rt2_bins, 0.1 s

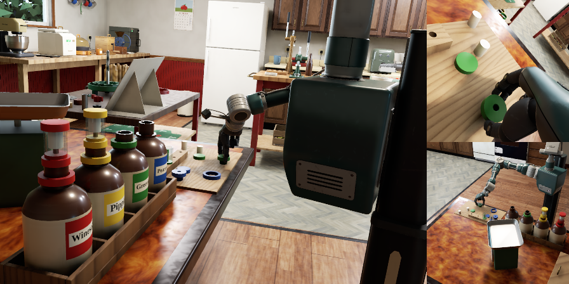R 509 -429 798, -1 -1 -100, 62 -78 0, 39, tips 15 20 124, 23 74 125, 6 74 125, -9 40 62, -21 39 56. Base. Camera -111 764 1202, 47 -84 -25, -86 -50 7

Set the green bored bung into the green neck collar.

0 128 128 128 128 128 128 191 128 128 128 128 128 128 128 128 128 128 128 127 128 128 127 128 128 128
